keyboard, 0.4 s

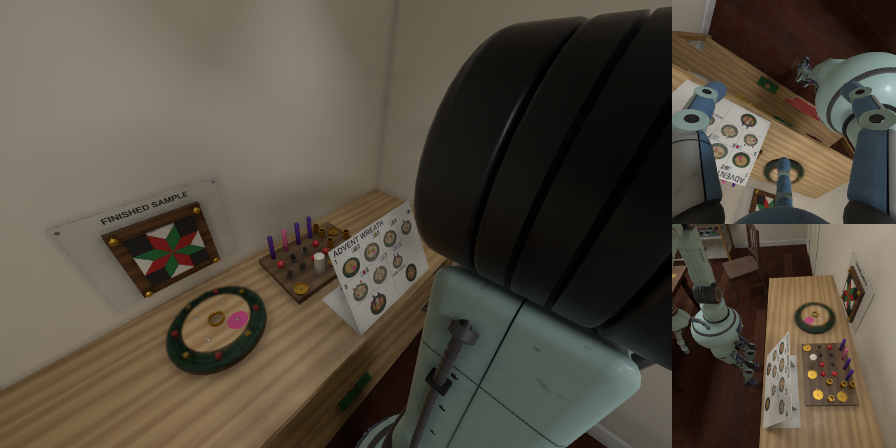R 348 395 304, -2 100 2, -67 0 -74, 138, tips 0 -77 147, 67 38 147, -67 38 147. Base. Camera 782, 0 60 80, 100 0 0

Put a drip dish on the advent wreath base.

> a59 f4 w16 q26 l1 x30 thumb 0 7 0 index -11 -6 0 middle 11 -6 0
